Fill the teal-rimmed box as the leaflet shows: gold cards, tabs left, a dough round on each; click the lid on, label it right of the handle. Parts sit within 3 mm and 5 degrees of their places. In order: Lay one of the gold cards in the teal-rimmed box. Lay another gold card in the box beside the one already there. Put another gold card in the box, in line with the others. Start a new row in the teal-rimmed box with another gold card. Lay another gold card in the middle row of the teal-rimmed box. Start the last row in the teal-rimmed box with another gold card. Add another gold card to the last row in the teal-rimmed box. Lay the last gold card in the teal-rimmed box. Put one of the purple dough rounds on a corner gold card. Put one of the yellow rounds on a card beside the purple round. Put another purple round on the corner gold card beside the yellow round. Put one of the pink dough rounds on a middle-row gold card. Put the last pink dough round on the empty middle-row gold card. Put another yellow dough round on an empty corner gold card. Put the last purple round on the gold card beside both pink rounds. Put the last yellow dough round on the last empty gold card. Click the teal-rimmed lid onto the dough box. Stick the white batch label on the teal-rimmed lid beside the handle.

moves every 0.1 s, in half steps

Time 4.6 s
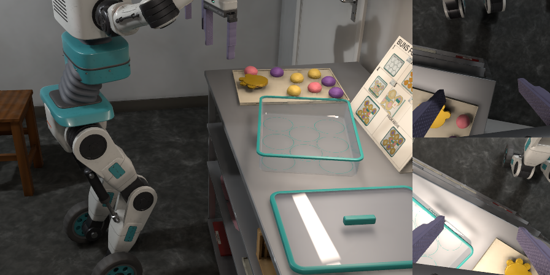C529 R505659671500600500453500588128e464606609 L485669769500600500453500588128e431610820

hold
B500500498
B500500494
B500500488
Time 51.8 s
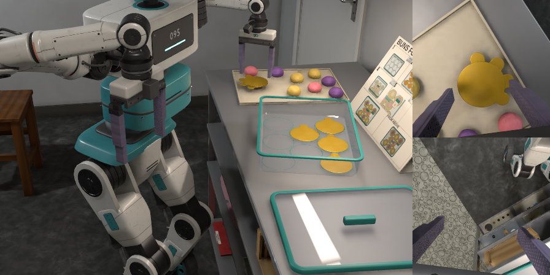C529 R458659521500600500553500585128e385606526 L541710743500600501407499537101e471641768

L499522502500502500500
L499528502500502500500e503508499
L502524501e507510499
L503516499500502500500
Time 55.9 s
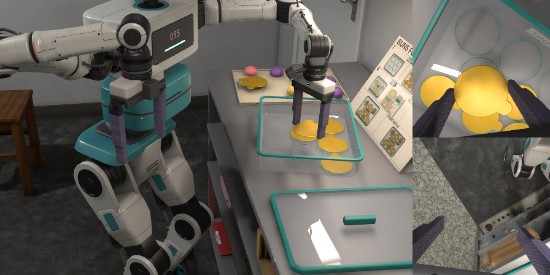C529 R458659521500600500553500585128e385606526 L571704622499600502443498582093e561632695

hold
L502500501
hold
L502502501
L500518500500498500500
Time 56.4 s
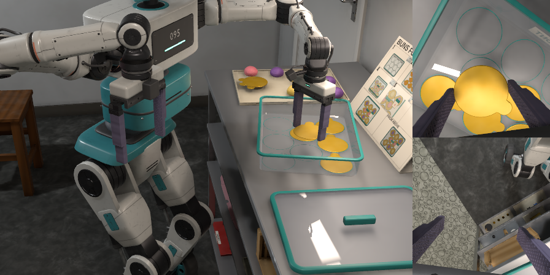C529 R458659521500600500553500585128e385606526 L571706622500600501442499582093e561633695

L498536499498496499500
L499550497498496499500
L498556499500496500500
L496550499500494500500e500514496
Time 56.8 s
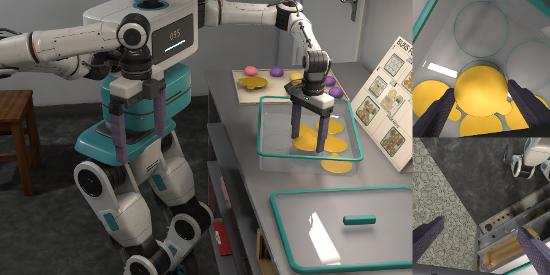C529 R458659521500600500553500585128e385606526 L571717621500600501440499580093e561638694

L496536499e500512496
L498522499498498499500e499510502
L500516500
L500510500
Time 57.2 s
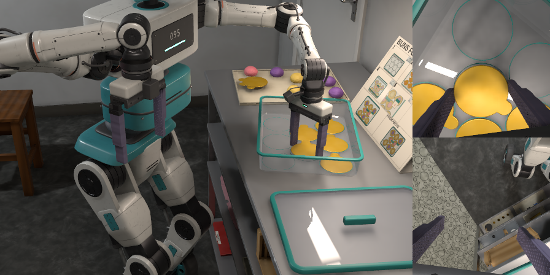C529 R458659521500600500553500585128e385606526 L571722621500600500438500579093e561640694

L500506500
hold
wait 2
L500500500500500500510
L500500500500500500504
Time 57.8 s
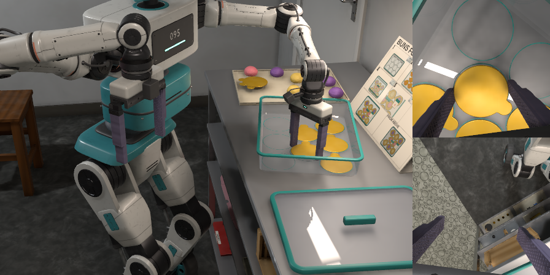C529 R458659521500600500553500585128e385606526 L571722621500600500438500579093e561640694

L500486500
L500462500
L500430504500498500500
L497400512500494500500
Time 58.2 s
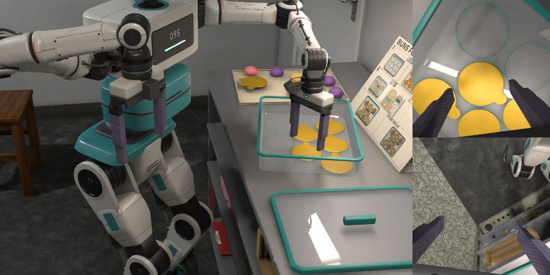C529 R458659521500600500553500585128e385606526 L571714622500600500438500578097e561637696

L490400541500488500500e496454542
L479428584502478501500e488466585
L472460614501470503500e476484613
L469484627501466503500e464498623
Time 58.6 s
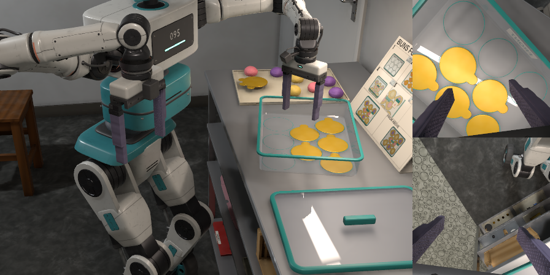C529 R458659521500600500553500585128e385606526 L566697641500600499424501566097e558630712

L468496629502462501500e451500623
L465502630501458503500
L465502630501456503500
L467502631501456503500
